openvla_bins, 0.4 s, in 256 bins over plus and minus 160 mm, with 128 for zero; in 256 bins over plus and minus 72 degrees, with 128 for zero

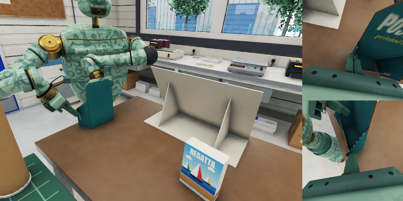R -321 54 684, 40 59 70, 67 34 -66, 0. L -198 7 772, 44 89 -5, -67 29 -68, 1. Base. Camera 429, 3 -90 -43

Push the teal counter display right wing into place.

136 121 143 128 128 128 0 128 128 128 128 128 128 0 128 128 128
